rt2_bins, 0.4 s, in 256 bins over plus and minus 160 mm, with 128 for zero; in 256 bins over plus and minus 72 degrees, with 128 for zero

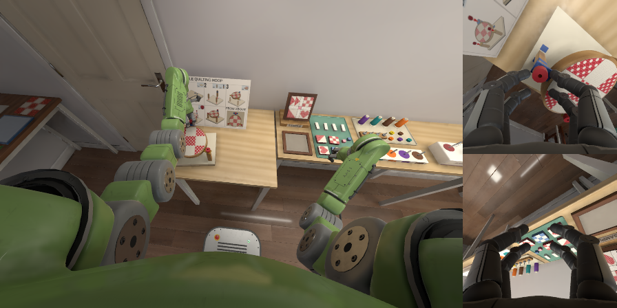R 514 -488 992, 32 -22 -92, 56 83 0, 34, tips 18 -25 146, 18 25 146, -18 25 147, -18 -25 146. L 660 300 1023, -3 5 -100, -79 -62 0, 30, tips 19 23 147, 18 -23 147, -18 -23 146, -18 23 147. Base. Camera 103 6 1663, 51 5 -86, 10 -99 0

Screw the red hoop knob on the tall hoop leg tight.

0 128 128 128 128 128 128 187 128 128 128 128 128 128 128 128 128 128 128 128 127 128 127 124 125 128 215 128 123 128 128 133 128 128 132 128 128 124 128 128 128 128
